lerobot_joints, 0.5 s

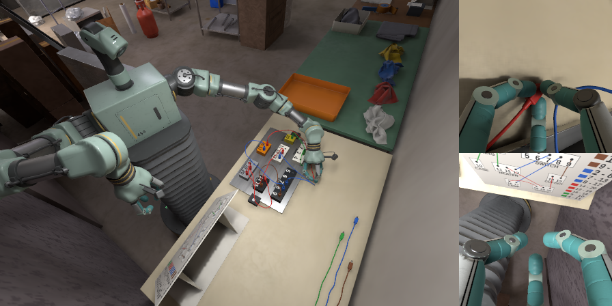R joints 126 30 -104 105 -93 106 -53, 436 -120 401, 0 0 -100, 0 -100 0, 23, tips 0 -19 146, 17 9 147, -17 10 147. L joints 55 56 -78 41 -60 52 -88, 590 532 14, 54 -33 -78, 67 -40 63, 9, tips 0 15 148, 11 -1 143, -11 -2 143. Torso joints 440. Base. Camera 806 -25 947, -53 28 -80, 58 81 -10
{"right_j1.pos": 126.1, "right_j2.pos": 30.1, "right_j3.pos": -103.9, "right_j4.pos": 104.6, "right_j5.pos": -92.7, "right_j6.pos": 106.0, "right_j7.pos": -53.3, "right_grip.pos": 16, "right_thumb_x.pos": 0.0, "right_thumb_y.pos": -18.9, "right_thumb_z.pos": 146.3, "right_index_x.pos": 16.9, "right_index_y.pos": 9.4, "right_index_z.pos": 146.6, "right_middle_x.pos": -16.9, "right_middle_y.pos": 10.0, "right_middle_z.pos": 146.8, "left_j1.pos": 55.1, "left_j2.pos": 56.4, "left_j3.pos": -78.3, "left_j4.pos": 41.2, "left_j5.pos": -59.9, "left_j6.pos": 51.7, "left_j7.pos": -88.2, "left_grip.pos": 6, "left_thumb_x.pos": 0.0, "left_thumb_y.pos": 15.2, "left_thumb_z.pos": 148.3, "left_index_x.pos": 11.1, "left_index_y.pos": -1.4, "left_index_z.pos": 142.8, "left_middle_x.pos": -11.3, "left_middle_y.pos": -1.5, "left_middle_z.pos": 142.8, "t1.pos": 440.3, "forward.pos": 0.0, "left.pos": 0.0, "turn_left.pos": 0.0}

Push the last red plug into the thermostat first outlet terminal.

{"right_j1.pos": 126.1, "right_j2.pos": 30.1, "right_j3.pos": -103.9, "right_j4.pos": 104.7, "right_j5.pos": -92.7, "right_j6.pos": 106.0, "right_j7.pos": -53.3, "right_grip.pos": 16, "right_thumb_x.pos": 0.0, "right_thumb_y.pos": -19.0, "right_thumb_z.pos": 146.3, "right_index_x.pos": 17.0, "right_index_y.pos": 9.4, "right_index_z.pos": 146.5, "right_middle_x.pos": -16.6, "right_middle_y.pos": 9.8, "right_middle_z.pos": 146.7, "left_j1.pos": 55.0, "left_j2.pos": 56.3, "left_j3.pos": -78.4, "left_j4.pos": 41.1, "left_j5.pos": -60.0, "left_j6.pos": 51.6, "left_j7.pos": -88.1, "left_grip.pos": 0, "left_thumb_x.pos": 0.0, "left_thumb_y.pos": 13.1, "left_thumb_z.pos": 142.6, "left_index_x.pos": -4.8, "left_index_y.pos": 1.6, "left_index_z.pos": 133.9, "left_middle_x.pos": 4.7, "left_middle_y.pos": 1.9, "left_middle_z.pos": 133.7, "t1.pos": 440.2, "forward.pos": 0.0, "left.pos": 0.0, "turn_left.pos": 0.0}
